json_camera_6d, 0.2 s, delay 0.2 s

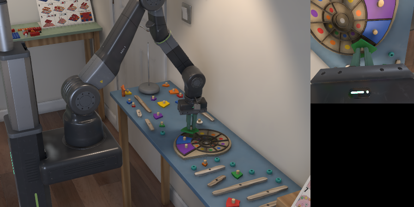R 148 91 1913, -1 84 54, -98 10 -18, 10. Base. Camera 981, -2 -90 -44
{"arm": {"position": [0.148, 0.091, 1.913], "rotation": [0.204, 0.531, -0.822, -0.979, 0.104, -0.176], "gripper": 0.010}, "base": [0.000, 0.000, 0.000]}

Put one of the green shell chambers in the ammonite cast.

{"arm": {"position": [0.149, 0.096, 1.915], "rotation": [0.203, 0.530, -0.823, -0.979, 0.103, -0.176], "gripper": 0.000}, "base": [0.000, 0.000, 0.000]}
